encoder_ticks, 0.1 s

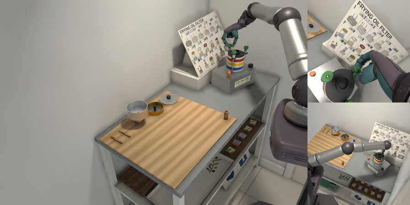R joints 69 68 10 32 24 60 -64, 450 -617 1113, 0 0 -100, 98 -18 0, 22, tips 16 27 124, 24 63 125, 6 65 126, -10 40 66, -22 39 59. Torso joints 835. Base. Camera 198 854 1769, 39 -71 -59, -90 -42 -8
2828,2822,2164,2415,2318,2735,1315,22,16,27,124,24,63,125,6,65,126,-10,40,66,-22,39,59,835,0,0,2048

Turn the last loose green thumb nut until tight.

2830,2824,2165,2410,2319,2740,1315,0,17,48,118,22,53,122,6,56,122,-10,40,64,-21,40,58,835,0,0,2048
